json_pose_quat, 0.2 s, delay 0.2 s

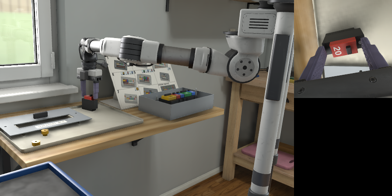R 895 -41 74, -1 1 -100, -100 9 1, 62. Base. Camera 58 1036 407, 44 -87 -24, -89 -46 4
{"arm": {"position": [0.895, -0.041, 0.074], "rotation": [0.000, -0.673, 0.740, 0.005], "gripper": 0.062}, "base": [0.000, 0.000, 0.000]}

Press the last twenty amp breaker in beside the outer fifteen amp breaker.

{"arm": {"position": [0.895, -0.041, 0.070], "rotation": [0.000, -0.672, 0.740, 0.005], "gripper": 0.033}}
